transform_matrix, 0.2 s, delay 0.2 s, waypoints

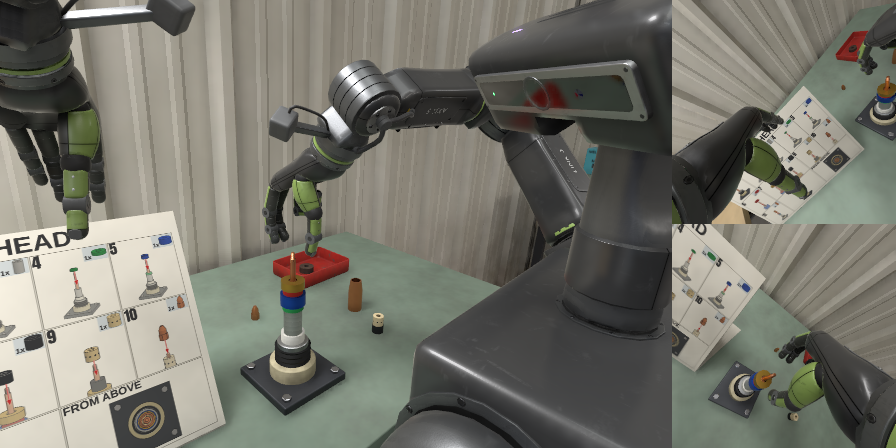R 397 -1 232, 0 0 -100, 100 1 0, 52, tips 15 13 124, 24 80 125, 6 80 125, -10 41 63, -22 40 56. L 411 246 318, 2 0 -100, -94 34 -2, 96, tips 15 12 123, 21 -106 124, 4 -106 125, -13 -107 122, -28 -104 102. Base. Camera -25 335 429, 68 -67 -30, -70 -72 3
right matrix: -0.014 1.000 0.005 0.397 1.000 0.014 0.001 -0.001 0.001 0.005 -1.000 0.232; gripper: 0.052; thumb: 0.015 0.013 0.124; index: 0.024 0.080 0.125; middle: 0.006 0.080 0.125; ring: -0.010 0.041 0.063; little: -0.022 0.040 0.056
left matrix: -0.335 -0.942 0.017 0.411 -0.942 0.335 0.001 0.246 -0.006 -0.015 -1.000 0.318; gripper: 0.096; thumb: 0.015 0.012 0.123; index: 0.021 -0.106 0.124; middle: 0.004 -0.106 0.125; ring: -0.013 -0.107 0.122; little: -0.028 -0.104 0.102
base: 0.000 0.000 0.000

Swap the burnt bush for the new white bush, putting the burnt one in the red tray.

right matrix: -0.014 1.000 0.004 0.396 1.000 0.014 0.000 -0.060 0.000 0.004 -1.000 0.233; gripper: 0.051; thumb: 0.015 0.014 0.125; index: 0.024 0.080 0.126; middle: 0.007 0.080 0.125; ring: -0.010 0.040 0.066; little: -0.021 0.040 0.059
left matrix: -0.335 -0.942 0.016 0.411 -0.942 0.335 0.002 0.245 -0.007 -0.015 -1.000 0.318
